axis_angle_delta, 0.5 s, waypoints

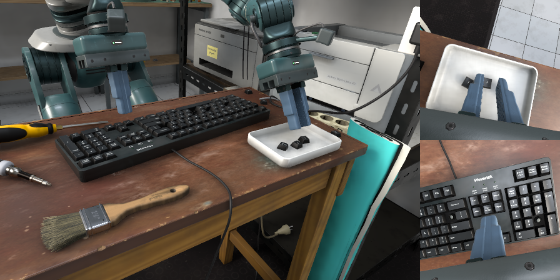R 459 -141 73, 30 -1 -96, -2 -100 0, 0. L 657 116 56, 52 -4 -85, -9 -100 -1, 19. Base. Camera 921 -359 289, -64 60 -49, 65 75 7

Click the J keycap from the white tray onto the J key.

left position: 0.9 0.0 -3.0; rotation: 0.04 -0.06 1.00 3.0
